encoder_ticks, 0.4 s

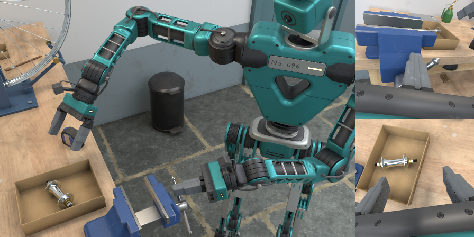R joints 69 102 -74 103 -108 45 32, 438 -585 140, 64 -24 -73, -35 -94 0, 94. L joints 26 -10 -44 87 36 -34 157, 474 -229 95, 46 -87 -17, -88 -47 0, 0. Torso joints 214. Camera 1047 -21 841, -73 -26 -64, -33 94 -1
2829,3205,1203,3224,814,2563,2413,94,2338,1937,1543,3042,2458,1656,3839,0,214

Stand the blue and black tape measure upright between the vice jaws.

2871,3349,1108,3204,1064,2544,2083,94,2337,1938,1541,3038,2460,1662,3836,1,217
